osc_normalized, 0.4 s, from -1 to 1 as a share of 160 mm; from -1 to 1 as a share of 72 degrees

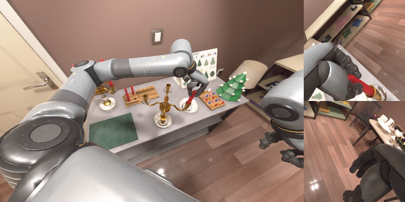R 358 -287 340, 0 -5 -100, -13 -99 5, 37, tips 16 20 123, 26 73 124, 6 74 125, -13 41 66. L 521 -13 326, -2 -1 -100, -48 88 0, 8, tips 17 -32 123, 24 -57 125, 6 -58 124, -14 -43 57. Base. Head 24 50. Camera 120 32 684, 59 26 -77, 41 -91 0

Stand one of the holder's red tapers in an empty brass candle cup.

[0.000, 0.000, 0.000, 0.000, 0.000, 0.000, 0.22, 0.000, 0.000, 0.000, 0.000, 0.000, 0.000, 0.000, 0.000, 0.000, 0.000, 0.000, 0.000, 0.004, -0.001, 0.029, 0.000, 0.000, 0.000, 1.00, 0.000, 0.000, 0.000, 0.000, 0.000, 0.000, 0.000, 0.000, 0.000, 0.000, 0.000, 0.000, 0.000, 0.000, 0.000, 0.000, 0.000]
